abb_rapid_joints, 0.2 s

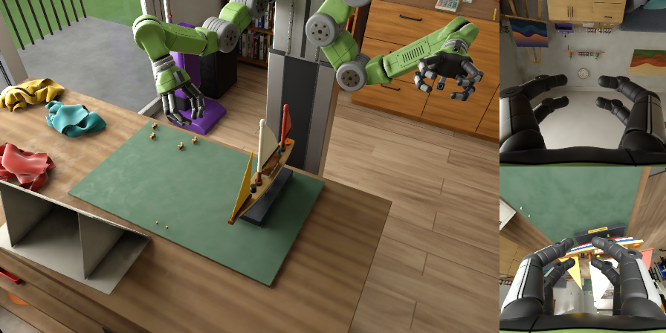R joints 10 -26 83 61 159 144 -36, 483 -130 239, 14 53 -84, -96 27 1, 25, tips 18 -21 147, 18 21 147, -18 21 147, -18 -21 147. L joints 88 -30 60 103 121 -111 -101, 341 481 440, 100 1 -8, -1 100 0, 40, tips 18 28 131, 18 -28 131, -18 -29 131, -18 28 131. Torso joints 767. Base. Camera 1239 441 935, -65 -32 -69, -46 89 1
T_ROB_R: MoveAbsJ [10.0,-26.0,82.8,61.2,158.7,143.6,-35.9], vmax, fine, tool0;
T_ROB_R: g_MoveTo 25.5;
T_ROB_R: Set_thumb [18.1,-20.6,146.7];
T_ROB_R: Set_index [18.4,20.9,147.0];
T_ROB_R: Set_middle [-18.4,20.7,146.6];
T_ROB_R: Set_ring [-18.4,-20.7,146.7];
T_ROB_L: MoveAbsJ [88.0,-29.8,60.1,102.6,121.1,-111.4,-100.5], vmax, fine, tool0;
T_ROB_L: g_MoveTo 40.3;
T_ROB_L: Set_thumb [18.2,27.9,131.1];
T_ROB_L: Set_index [18.4,-28.4,130.9];
T_ROB_L: Set_middle [-18.4,-28.6,130.9];
T_ROB_L: Set_ring [-18.4,28.2,130.8];
Set_torso [766.5];
Set_base [0.0,0.0,0.0];

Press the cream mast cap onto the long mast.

Stop;
